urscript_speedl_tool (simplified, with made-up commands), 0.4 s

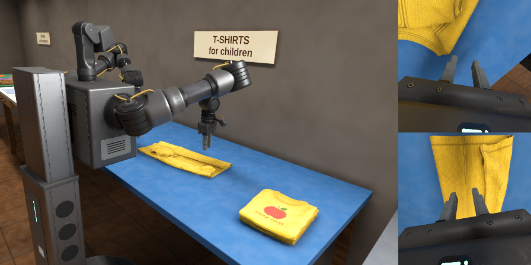R 56 446 1213, 0 100 0, -43 0 -90, 31. L -298 446 1311, -1 100 -4, -43 -4 -90, 31. Base. Camera 544, 1 30 95, 100 -5 0

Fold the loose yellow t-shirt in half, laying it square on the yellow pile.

right: speedl(in_tool([0.001, 0.001, -0.001, 0.00, 0.01, 0.00]), a=5)
right: rq_move(183)
left: speedl(in_tool([0.000, 0.000, 0.000, 0.00, 0.00, 0.00]), a=5)
left: rq_move(183)
set_base([0.000, 0.000, 0.195])
